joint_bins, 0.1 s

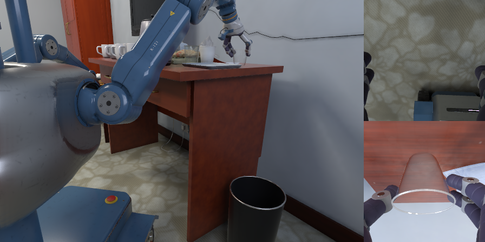R joints 164 30 63 -44 -67 -61, 591 -556 814, 42 -35 -84, 64 77 0, 60, tips 0 -41 146, 12 35 147, -12 38 146. L joints 121 0 63 0 -57 90, 659 225 445, 0 0 -100, 0 -100 0, 126, tips 0 75 145, 12 -74 147, -12 -74 147. Torso joints 229. Camera -422 -472 825, 94 15 -32, 17 -99 1

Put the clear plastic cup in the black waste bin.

127 128 126 129 127 127 91 128 128 128 128 128 128 128 128 128 128 128 128 128 128 128 255 128 128 128 128 128 128 128 128 128 128
